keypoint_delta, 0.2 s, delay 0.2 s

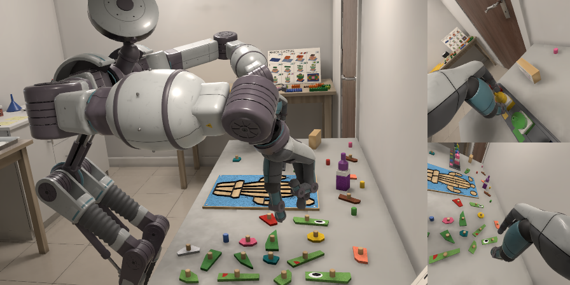R 123 363 732, 0 100 0, 76 0 64, 25, tips 21 26 154, 23 89 155, 9 54 93. L 241 454 1676, 0 100 1, -52 1 -85, 20, tips 22 -30 153, 23 -86 155, 9 -54 93. Base. Camera 557, -2 29 96, 100 8 0

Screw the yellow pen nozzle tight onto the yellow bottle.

R500501500501499499501499499t500500500i501500500m500500500 L500500500505500509495500490t500493500i501507500m500500499 B500500500
